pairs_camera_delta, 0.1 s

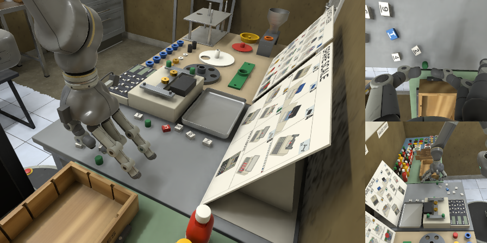R -196 63 576, -4 79 62, 90 30 -33, 21, tips 0 -23 158, 30 124 157, 0 21 160, -30 124 157. Camera 470, 7 -77 -63

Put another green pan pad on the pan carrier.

position x=-3 y=+5 z=-3 rotation rx=-0.3 ry=+0.0 rz=+0.1 grip=-1 thumb thumb_x=+0 thumb_y=+0 thumb_z=+0 index index_x=+0 index_y=+0 index_z=+0 middle middle_x=+0 middle_y=+0 middle_z=+0 ring ring_x=+0 ring_y=+0 ring_z=+0
